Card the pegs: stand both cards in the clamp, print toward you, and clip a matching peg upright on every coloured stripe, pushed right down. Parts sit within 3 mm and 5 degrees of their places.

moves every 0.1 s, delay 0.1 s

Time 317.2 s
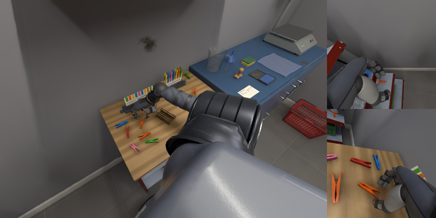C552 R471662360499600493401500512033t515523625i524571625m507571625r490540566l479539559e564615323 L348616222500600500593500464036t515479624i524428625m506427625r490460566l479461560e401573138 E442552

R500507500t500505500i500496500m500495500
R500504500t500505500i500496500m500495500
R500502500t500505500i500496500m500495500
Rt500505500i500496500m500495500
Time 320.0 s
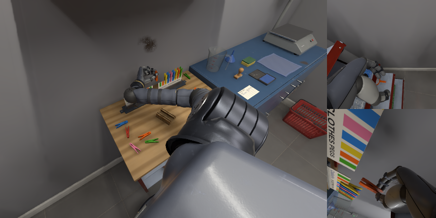C552 R490624409582508556444495583009t515537624i523561625m507560625r490543556l478541551e540606343 L348616222500600500593500464036t515479624i524428625m506427625r490460566l479461560e401573138 E442552

hold
hold
R500500500
Rt501519493
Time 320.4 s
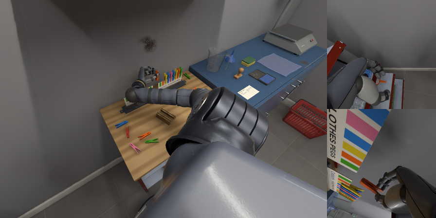C552 R490625411582507556444495583011t515535624i523561625m506561625r490543556l478541551e540606343 L348616222500600500593500464036t515479624i524428625m506427625r490460566l479461560e401573138 E442552

hold
hold
R500501500t502520493i499491497m499490496
Rt502521492
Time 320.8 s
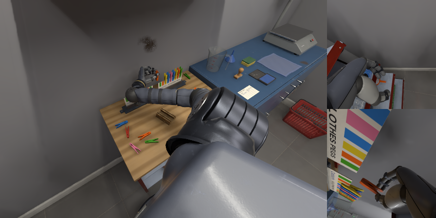C552 R491625411582508556444495583011t515535624i523561625m506561625r490543556l478541551e540606343 L348616222500600500593500464036t515479624i524428625m506427625r490460566l479461560e401573138 E442552

Ri499490497m500490495
Rt502521492
Rt502522491i499490496
Rm499490495
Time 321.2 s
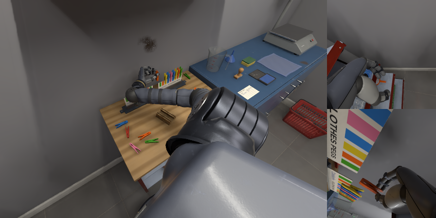C552 R491625411582508556444495583010t515535624i524560625m507560625r490543556l478541551e540606343 L348616222500600500593500464036t515479624i524428625m506427625r490460566l479461560e401573138 E442552

R502500500500500499500t502527488i498488495m499487494
R505500501499500498500t503527488i498487495
R507500502498500497500t503527488m499486494
R507501502497500497500t503522491i498488496m499488495
